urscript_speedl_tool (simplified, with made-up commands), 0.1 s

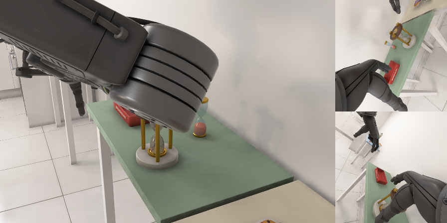R -175 295 706, 10 95 29, 13 -30 94, 81, tips 13 -11 103, 20 89 104, 6 90 105, -9 34 56, -18 32 51. L -349 308 912, -4 95 30, -99 1 -14, 81, tips 13 11 103, 20 -89 104, 5 -89 105, -8 -34 56, -18 -32 50. Base. Camera 533, 0 42 91, 100 -1 0

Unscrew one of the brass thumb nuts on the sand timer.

right: speedl(in_tool([-0.017, -0.034, -0.018, -0.04, 0.01, 0.00]), a=5)
right: rq_move(0)
right: set_thumb([0.000, 0.000, 0.000])
right: set_index([0.000, 0.000, 0.000])
right: set_middle([0.000, 0.000, 0.000])
right: set_ring([0.000, 0.000, 0.000])
right: set_little([0.000, 0.000, 0.000])
left: speedl(in_tool([0.033, -0.005, -0.028, 0.00, -0.04, 0.00]), a=5)
left: rq_move(0)
left: set_thumb([0.000, 0.000, 0.000])
left: set_index([0.000, 0.000, 0.000])
left: set_middle([0.000, 0.000, 0.000])
left: set_ring([0.000, 0.000, 0.000])
left: set_little([0.000, 0.000, 0.000])
set_base([0.038, 0.004, -0.01])
